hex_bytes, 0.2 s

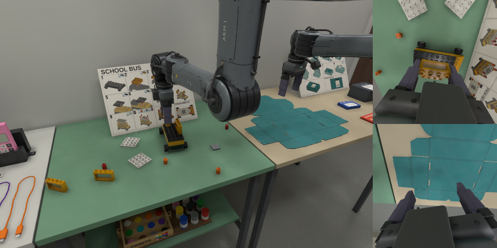R 444 366 894, 0 100 0, 80 0 60, 94. L -80 419 759, 0 100 0, -24 0 97, 63. Base. Camera 1332, 0 51 86, 100 0 0

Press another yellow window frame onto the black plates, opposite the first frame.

8008008008008008000008028018F38018007EF70B800800800
